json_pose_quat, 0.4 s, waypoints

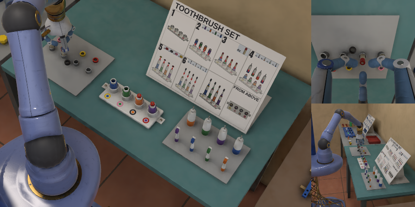R 459 335 915, -1 0 -100, 50 86 0, 27, tips 0 -21 133, 19 10 132, -19 10 133. Base. Camera -285 -560 2186, 48 31 -82, 58 -81 4
{"arm": {"position": [0.459, 0.335, 0.915], "rotation": [0.004, -0.260, -0.966, 0.000], "gripper": 0.027, "thumb": [0.000, -0.021, 0.133], "index": [0.019, 0.010, 0.132], "middle": [-0.019, 0.010, 0.133]}, "base": [0.000, 0.000, 0.000]}

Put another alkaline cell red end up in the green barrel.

{"arm": {"position": [0.459, 0.334, 0.896], "rotation": [0.003, -0.260, -0.966, -0.002], "gripper": 0.015, "thumb": [0.000, -0.016, 0.133], "index": [0.015, 0.008, 0.132], "middle": [-0.013, 0.008, 0.133]}, "base": [0.000, 0.000, 0.001]}
